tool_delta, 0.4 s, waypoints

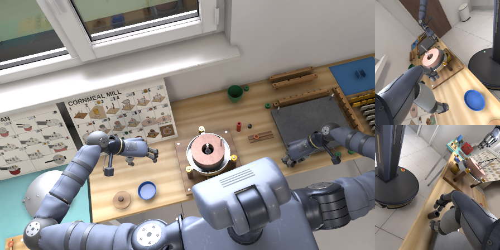R 334 1270 492, 0 100 0, -97 0 -23, 32, tips 15 24 124, 24 70 125, 6 70 125, -10 40 66, -22 39 59. L -268 1095 448, 0 100 0, -98 0 -21, 70, tips 15 -4 125, 23 -90 126, 7 -89 126, -10 -40 66, -21 -39 60. Base. Camera 1307, -8 88 48, 100 9 0

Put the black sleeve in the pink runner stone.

R500500500500500500486t501512498i500493499m500493499r500500500l501500499 L500500500t500500500i500500500m500500500r500500500l500500500 B500500500
